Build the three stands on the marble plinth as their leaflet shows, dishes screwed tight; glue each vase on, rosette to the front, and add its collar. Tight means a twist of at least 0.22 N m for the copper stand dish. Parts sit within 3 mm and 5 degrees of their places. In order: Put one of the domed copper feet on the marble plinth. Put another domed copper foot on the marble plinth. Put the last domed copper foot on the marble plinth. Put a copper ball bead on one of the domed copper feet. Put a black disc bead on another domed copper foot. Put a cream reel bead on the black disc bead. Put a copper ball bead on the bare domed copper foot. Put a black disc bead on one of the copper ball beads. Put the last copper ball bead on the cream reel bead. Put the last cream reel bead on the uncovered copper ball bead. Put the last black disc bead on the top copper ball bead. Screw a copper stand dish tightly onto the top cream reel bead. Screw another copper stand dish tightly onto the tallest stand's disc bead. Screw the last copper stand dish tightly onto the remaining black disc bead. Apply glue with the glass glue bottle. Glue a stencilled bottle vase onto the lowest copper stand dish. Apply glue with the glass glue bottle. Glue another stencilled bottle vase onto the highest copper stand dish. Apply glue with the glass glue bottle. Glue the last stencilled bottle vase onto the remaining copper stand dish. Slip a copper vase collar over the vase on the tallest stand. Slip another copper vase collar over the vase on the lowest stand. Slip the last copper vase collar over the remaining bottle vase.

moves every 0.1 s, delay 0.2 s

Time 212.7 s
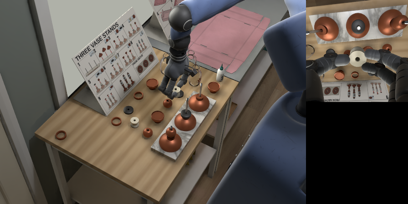C548 R529801538499600501435500424025t500474658i515524660m485521659e623684581

R505492494e505488498
hold
R500499499
hold
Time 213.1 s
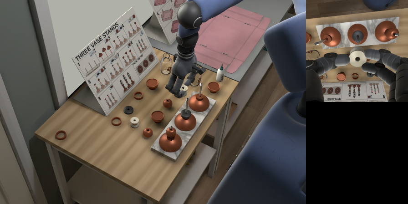C548 R532797536499600500435500424025t500474658i515524660m485521659e624677580

hold
hold
R500498497
hold
hold
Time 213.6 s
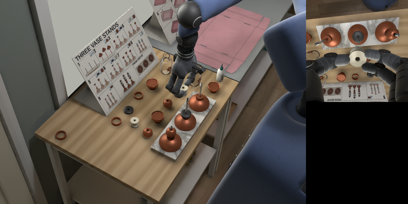C548 R533797536500600500435500424025t500474658i515524660m485521659e624677580

hold
R504500495
R511501489499500499500
R513503487498500498500
R509504491
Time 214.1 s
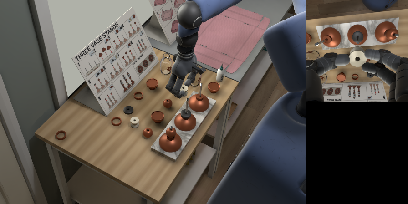C548 R533797535500600500435500424025t500474658i515524660m485521659e624677580

R504505495
R501506497
R500509498
R500515499
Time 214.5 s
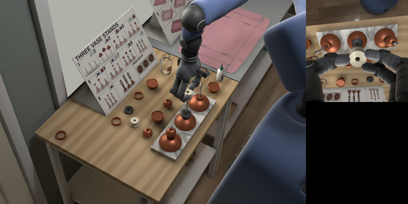C548 R537799532502600498435500424025t500474658i515524660m485521659e625679580

R500523499
R500530499
R500534498
R500533498
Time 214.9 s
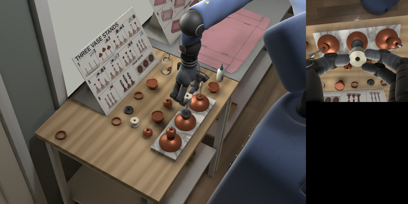C548 R537805532502600498435500424025t500474658i515524660m485521659e624684581

R500527498
R500518498
R500509498
hold
